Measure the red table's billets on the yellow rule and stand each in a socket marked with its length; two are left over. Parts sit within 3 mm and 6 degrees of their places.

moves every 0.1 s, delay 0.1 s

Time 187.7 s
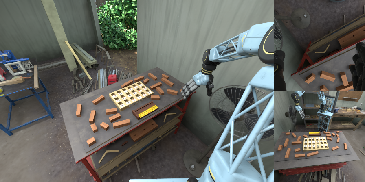C541 R606647406500600500400500497152t500408676i530590678m500590678r470590678e586523306

hold
Ri500503499r500503499
Ri500513494r500513494
Ri500520490r500520490
Ri500528483r500528483
Ri500521485r500521485
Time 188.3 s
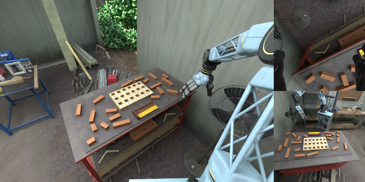C541 R606647406500600500400500497152t500408676i530606671m500590678r470606671e586523306

Ri500511491r500511491
Ri500505496r500505496
hold
hold
R496499499i500505496r500505496
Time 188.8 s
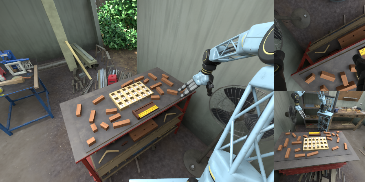C541 R606647406500600500400500497152t500407676i530620661m500590678r470620661e586523306

R489498498499498500500
R471494495498496499500
R450490492497493498500
R434487489496491497500
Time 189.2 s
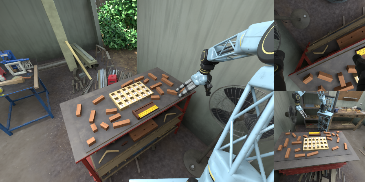C541 R601646405500600499400500495152t500407676i530624658m500590678r470624658e583522305

R428487487495490497500
R428487487494490498500
R427487487494490498500
R427486487494489498500
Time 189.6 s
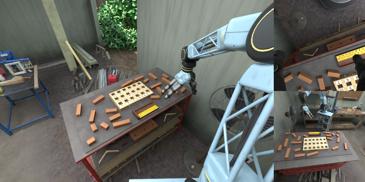C541 R573641400505600493402503481152t500407676i530625657m500590678r470625657e572518302

R427487487494489499500
R428486487494490499500
R427487487493490499500
R427487488493490499500
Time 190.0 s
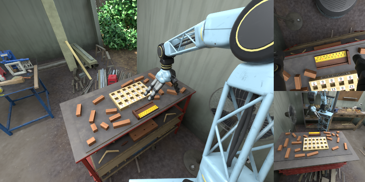C541 R543635394509599486406504466152t500407676i530625657m500590678r470625657e563517302

R427487488493490500500
R429487488494491500500
R432488488494491500500
R445490490495493500500
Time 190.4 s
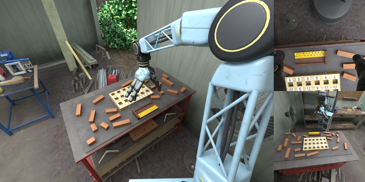C541 R513629389514597479412502453152t500407676i530625657m500590678r470625657e555519308

R465494494496495500500
R484497497
hold
hold
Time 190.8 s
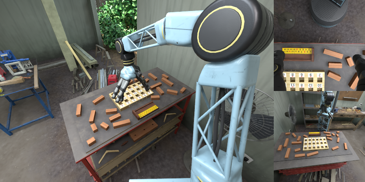C541 R497626385516596476416501446152t500407676i530625657m500590678r470625657e550521314

hold
hold
R500500500 B500500499
B500500493
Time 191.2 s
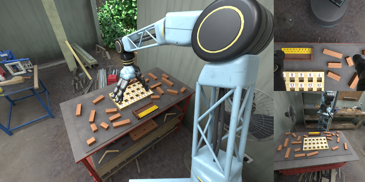C541 R497626385516596475416500446152t500407676i530625657m500590678r470625657e550521314

B500500482
B500500469
R502500500 B500500457
R502500500 B500500447
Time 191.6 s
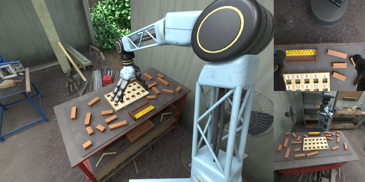C541 R497626385516596475416500446152t500407676i530625657m500590678r470625657e549521314

B500500439
R501499501 B500500432
B500500426
R501500500 B500500423
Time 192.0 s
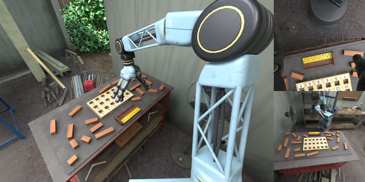C541 R497626386516596475416500446152t500407676i530625657m500590678r470625657e548521313

B500500423
B500500425
B500500429
B500500435
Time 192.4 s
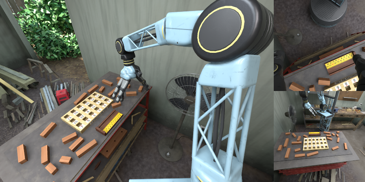C541 R497626385516596475416500446152t500407676i530625657m500590678r470625657e548521314

B500500442
B500500452
B500500463
R499500499 B500500475
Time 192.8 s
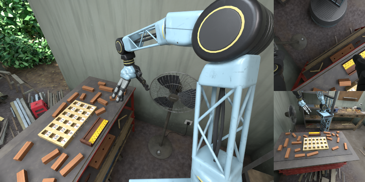C541 R497626385516596475416500446152t500407676i530625657m500590678r470625657e549521313

B500500487
R498499499 B502500500
B507500513
B513500525
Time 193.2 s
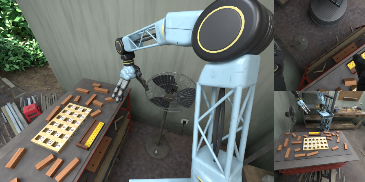C541 R497626385516596475416500446152t500407676i530625657m500590678r470625657e550521313

R499501501 B520501537
B526501548
R498500500 B531502557
B535502564
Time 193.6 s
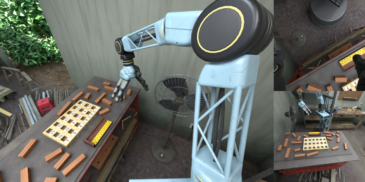C541 R497626385516596475416500446152t500407676i530625657m500590678r470625657e551521312

B538502570
B541503573
R500500500 B542503578
R499500499500499500500 B542503578
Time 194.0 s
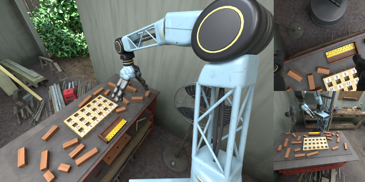C541 R496626385516596475416500446152t500407676i530625657m500590678r470625657e552522311

B541503575
B540503572
B537503566
R500500500 B533502559
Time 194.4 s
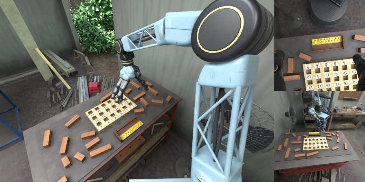C541 R496626385516596475416500445152t500407676i530625657m500590678r470625657e552521311

B528502550
B522501541
R501500500 B516501530
B510501518
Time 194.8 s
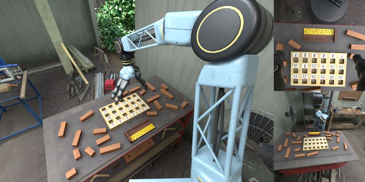C541 R496626385516596475416500445152t500407676i530625657m500590678r470625657e551521313

R502499500
R502499500500501500500
hold
R500500500
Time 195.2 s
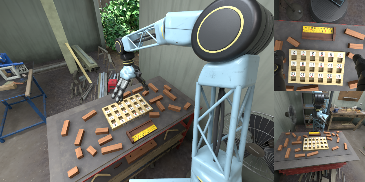C541 R497626385516596475416500446152t500407676i530625657m500590678r470625657e550522314

hold
hold
hold
R503498501501503499500t500502500m500498500 B500500500
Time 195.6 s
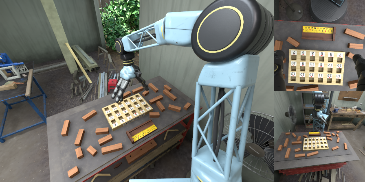C541 R497626385516596475416500446152t500407676i530625657m500590678r470625657e550522314

R508497503501509499500t500506500m500494500
R520495506503521497500t500509500m500491500
R531495510505533495500t500510500m500490500
R540496513506543493500t500510499m500490499
